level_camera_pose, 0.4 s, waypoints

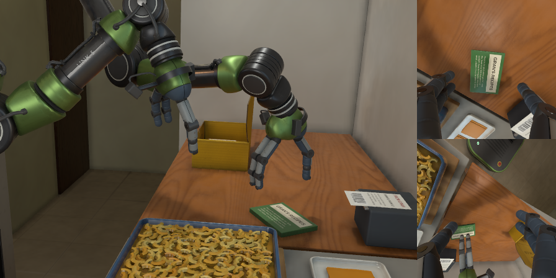R -54 214 833, 8 93 35, -55 -25 80, 102, tips 0 -60 145, 12 59 147, -12 59 147. L 168 321 887, -1 100 0, 91 1 42, 110, tips 0 64 146, 12 -63 147, -12 -63 147. Base. Camera 419, 1 26 96, 100 -3 0
R486553458508593535445475580102t500500500i500500500m500500500 L542580472499600500591501542110t500500500i500500500m500500500 B500500500

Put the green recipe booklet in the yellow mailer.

R486553458508593535445475580103 L544601469500600500591500541111
